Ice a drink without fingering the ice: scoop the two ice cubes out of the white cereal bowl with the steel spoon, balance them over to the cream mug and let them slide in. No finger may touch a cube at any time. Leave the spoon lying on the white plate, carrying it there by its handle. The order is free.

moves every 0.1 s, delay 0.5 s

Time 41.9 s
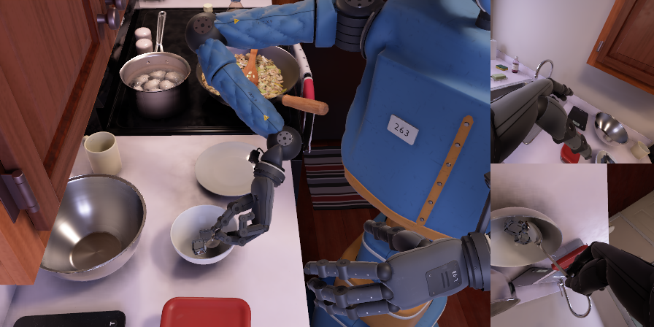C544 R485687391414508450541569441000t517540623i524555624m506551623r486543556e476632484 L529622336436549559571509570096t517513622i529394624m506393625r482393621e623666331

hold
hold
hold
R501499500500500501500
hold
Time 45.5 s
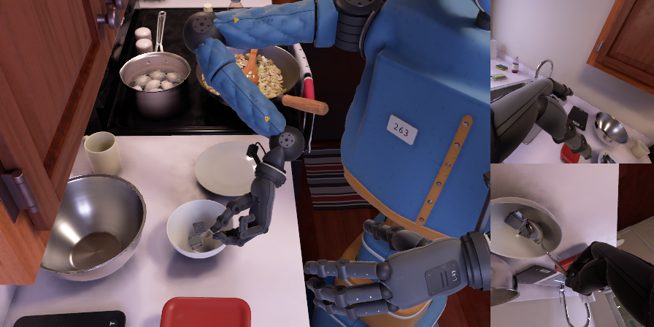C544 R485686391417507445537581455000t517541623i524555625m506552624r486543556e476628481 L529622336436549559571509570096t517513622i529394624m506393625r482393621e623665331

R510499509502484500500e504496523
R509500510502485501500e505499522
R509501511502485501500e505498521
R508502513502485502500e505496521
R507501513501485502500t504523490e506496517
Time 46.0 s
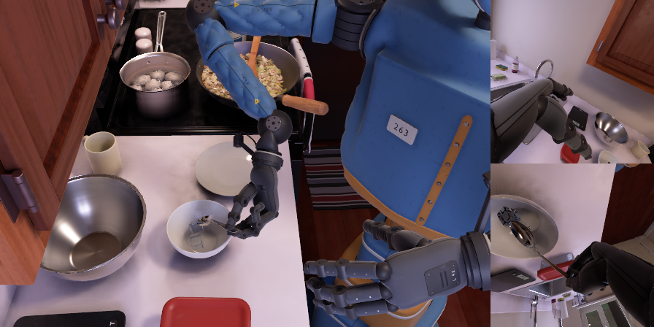C544 R492686394437512423549582473000t516541623i524554624m506554625r486543556e476625494 L529622336436549559571509570096t517513622i529394624m506393625r482393621e623666331

R507501512501486502500e504492514
R507501511501487501500e503490507
R507501509501489501500e501489503
R505500506501492501500e500492500
R503500504500495501500e499495499
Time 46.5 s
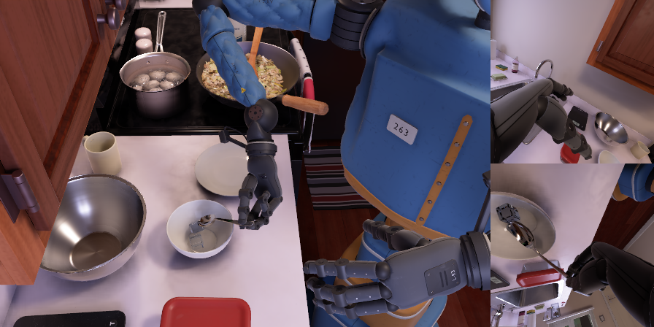C544 R497687399462514409554584491000t516541623i524554624m506554625r486543556e479623507 L529622336436549559571509570096t517513622i529394624m506393625r482393621e623666331

R502499502500498501500
hold
hold
hold
R502498498499502499500
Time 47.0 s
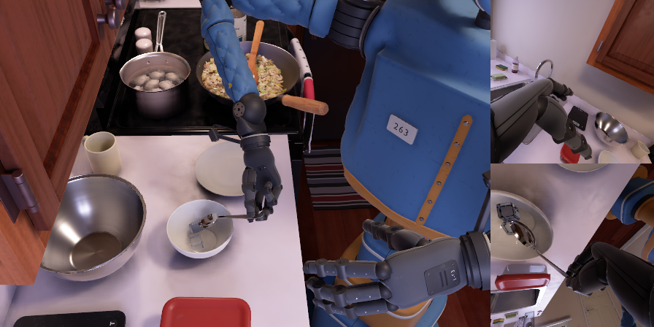C544 R501688404483515403553585504000t516541623i524554624m506554625r486543556e481619512 L529622336436549559571509570096t517513622i529394624m506393625r482393621e623666331

R502497497498504497500
R502496495498508495500t505522490i499483491m500492496
R502495492497511494500
R501498492496512494500
R499500493496511494500
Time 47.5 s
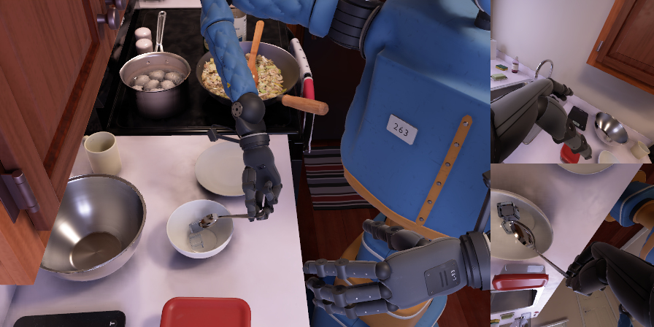C544 R501689405485515402552585505000t516541623i524554624m506554625r486543556e481618512 L529622336436549559571509570096t517513622i529394624m506393625r482393621e623665331

R498503493496511495500
R497506494497510497500
R497508495498508499500
R497508496499507500500
R498507497500504502500
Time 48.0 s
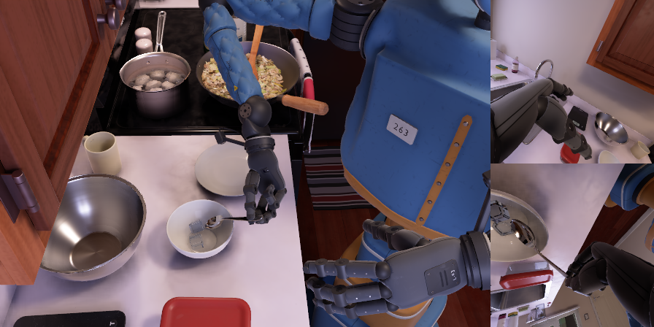C544 R501688401471513405560580492000t517540623i524553624m506554624r486543556e482627513 L529622336436549559571509570096t517513622i529394624m506393625r482393621e623665331

R499505498500501504500
R499502500499499504500
R498501502497498503500
R497499503494498503500
R496498504494498502500
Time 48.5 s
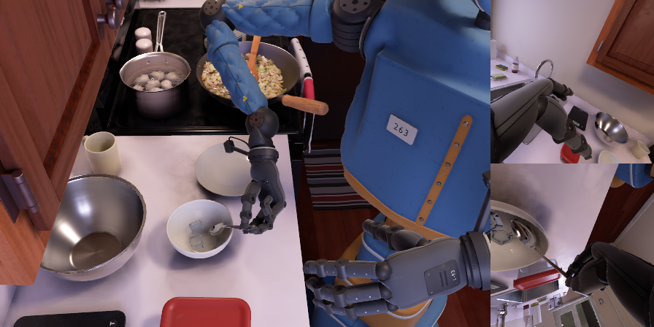C544 R498691398455510411561576478000t517540623i524553624m506554624r486543556e482636510 L529622336436549559571509570096t517513622i529394624m506393625r482393621e623665331

R496498505496499502500
R496498504498501503500
R497498502499502502500
R499498501500502501500
hold
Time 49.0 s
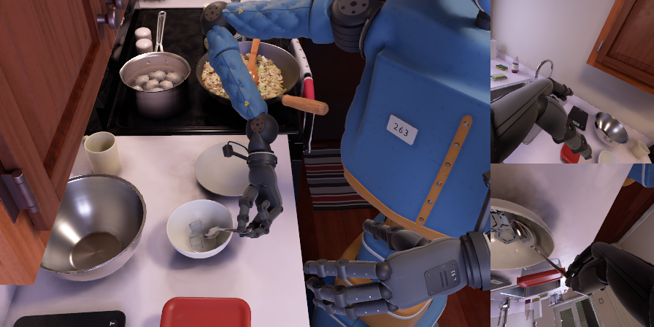C544 R497693398456503410557578474000t517540623i524553624m506554624r486543556e483639511 L529622336436549559571509570096t517513622i529394624m506393625r482393621e623666331

hold
hold
R500499500501501500500
R499500499
R498500499502502501500
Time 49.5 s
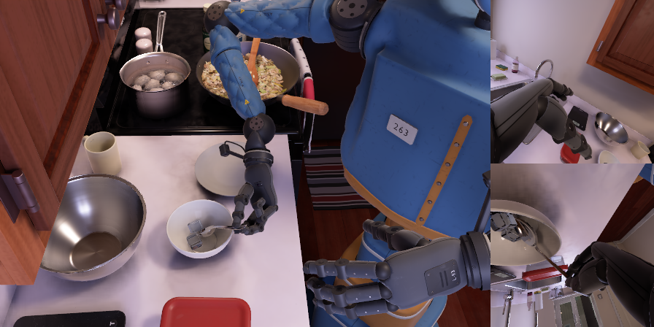C544 R494692399454498411554579471000t517541623i524554624m506554624r486543556e484640514 L529622336436549559571509570096t517513622i529394624m506393625r482393621e623666331

R496499499503503501500
R495498499503503500500
R494497499503503500500
R494497499502503500500
R495497500502501501500
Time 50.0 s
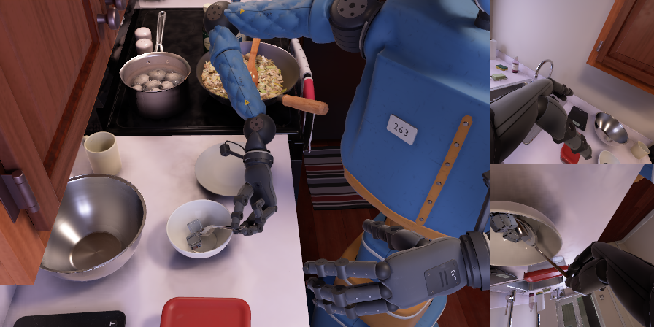C544 R493693399453499412554579471000t517541623i524554624m506554624r486543556e484640514 L529622336436549559571509570096t517513622i529394624m506393625r482393621e623666331

R495497499503500502500
R495498498504500503500
R496500496504502504500
R497501494503504504500
R499501494503504504500
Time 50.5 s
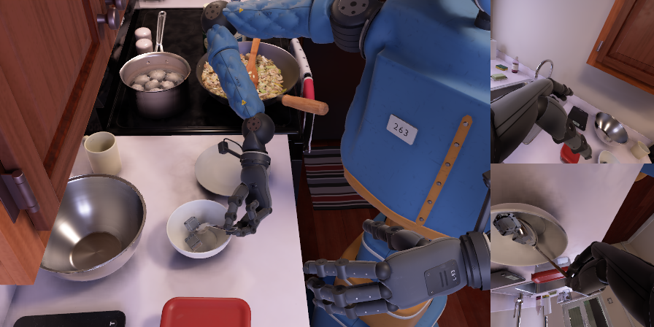C544 R490692399448504414552581472000t517541623i524554624m506553624r486543556e483638511 L529622336436549559571509570096t517513622i529394624m506393625r482393621e623666331

R500501494503504504500
R500500496502503503500
R500500498501502502500
hold
R501499500
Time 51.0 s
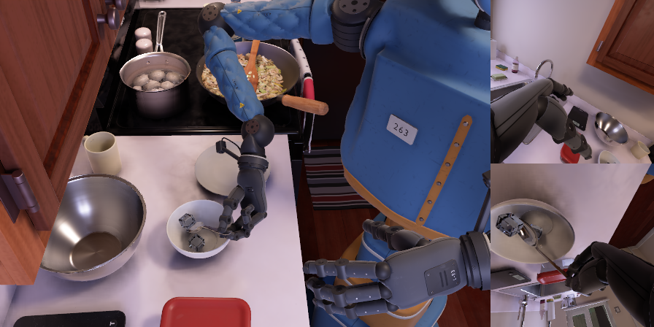C544 R487693396445506417546585476000t517541623i524554624m506553624r486543556e481637508 L529622336436549559571509570096t517513622i529394624m506393625r482393621e623666331

hold
hold
R501499500501501501500
R501500499502501502500
R501502497504501504500
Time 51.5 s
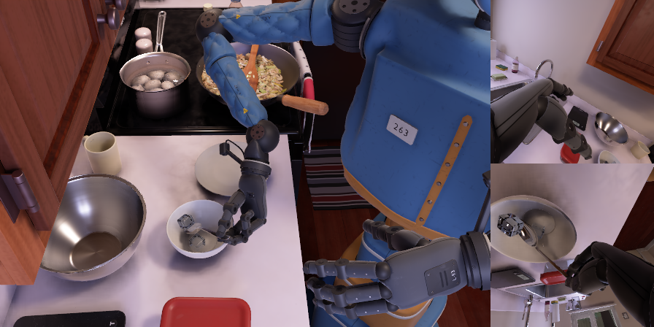C544 R486694395442506419542588476000t517541623i524554624m506553624r486543556e480639503 L529622336436549559571509570096t517513622i529394624m506393625r482393621e623666331

R501504496505502506500
R501505496506502507500
R501507496507502507500
R501507496508501507500
R502507497508500508500
R502507498508500508500
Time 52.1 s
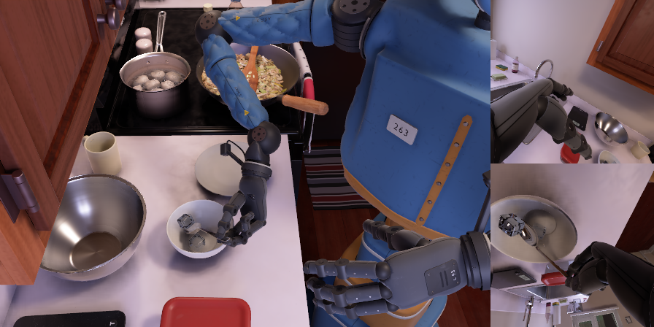C544 R486694394441507420539589478000t517541623i524554624m506553624r486543556e480639501 L529622336436549559571509570096t517513622i529394624m506393625r482393621e623666331

R502508499508501507500
R502507498509501508500
R503506498509500508500
R503504498508500508500
R503502498508500508500
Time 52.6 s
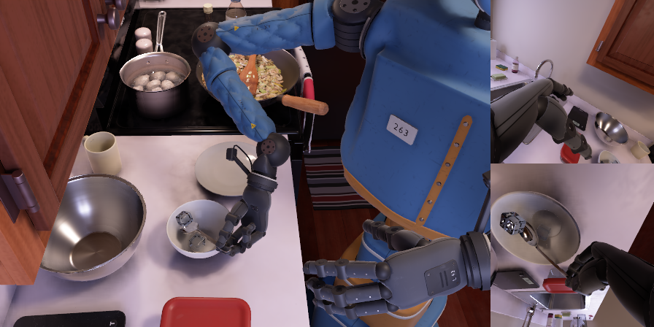C544 R486699392438509422526596490000t517541623i524554624m506553624r486543556e478642491 L529622336436549559571509570096t517513622i529394624m506393625r482393621e623665331

R504500498509500508500
R504499498509500508500
R504497499508500508500
R503495500508500507500
R503494500508500507500
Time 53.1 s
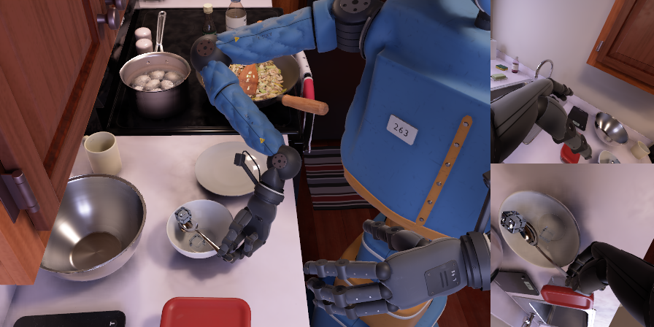C544 R487703391436512424512599505000t517541623i524554624m506553624r486543556e478644481 L529622336436549559571509570096t517513622i529394624m506393625r482393621e623666331

R503494499507501506500
R503495499504501504500
R502496500502500503500
R501497501
hold
